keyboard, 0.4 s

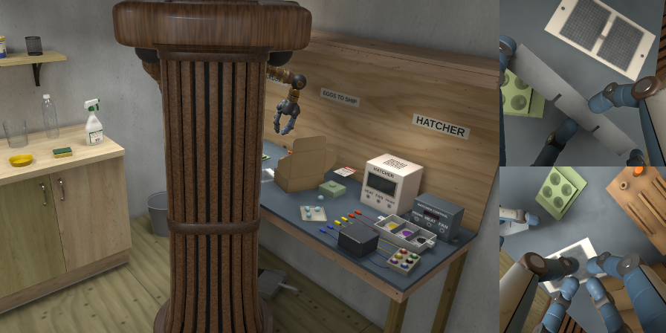R 195 785 2191, -26 96 7, 61 22 -76, 22, tips 0 -21 179, 21 0 179, 0 21 179, -20 0 179. L -32 887 2243, 28 87 -40, 9 -44 -90, 27, tips 0 23 163, 116 0 177, 0 -23 163, -123 0 175. Base. Camera 1858, 1 42 91, 100 -3 0

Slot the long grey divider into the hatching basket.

R> a32 r3 w10 i1 e8 j7 x1 L> d30 r5 s24 k11 q16 l3 x15
